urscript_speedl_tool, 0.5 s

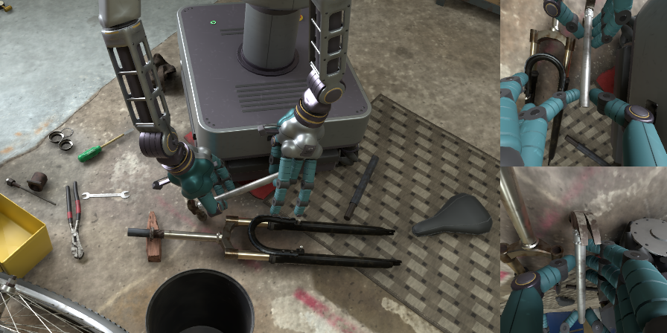R -3 1302 984, 44 87 21, -21 -12 97, 16, tips 0 -30 231, 37 14 234, 0 14 235, -37 14 234. L 162 1216 1002, -25 97 -5, -21 0 98, 15, tips 0 25 231, 37 -124 232, 0 -19 234, -37 -124 232. Camera 1402, 5 76 65, 100 -7 0

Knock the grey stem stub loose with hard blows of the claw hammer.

speedl(in_tool([0.009, -0.002, -0.078, -0.03, 0.32, 0.00]), a=5) # right
rq_move(254) # right
set_thumb([0.000, 0.000, 0.000]) # right
set_index([0.000, 0.000, 0.000]) # right
set_middle([0.000, 0.000, 0.000]) # right
set_ring([0.000, 0.000, 0.000]) # right
speedl(in_tool([0.027, -0.004, -0.003, 0.00, 0.00, -0.02]), a=5) # left
rq_move(254) # left
set_thumb([0.000, 0.000, 0.000]) # left
set_index([0.000, 0.000, 0.000]) # left
set_middle([0.000, 0.000, 0.000]) # left
set_ring([0.000, 0.000, 0.000]) # left
